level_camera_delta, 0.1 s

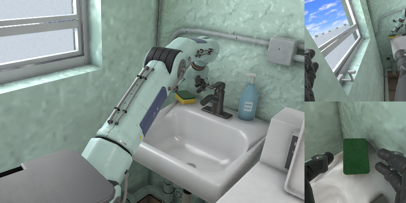R 178 478 1292, -11 78 61, 97 -4 23, 86, tips 0 -55 177, 15 53 178, -15 53 178. L -605 184 622, 36 7 93, 89 28 -37, 152, tips 0 92 177, 15 -91 178, -15 -91 178. Camera 1440, 2 39 92, 100 -4 0

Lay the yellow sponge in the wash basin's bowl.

R502522508500499500501i500500500m500500500 L500500500
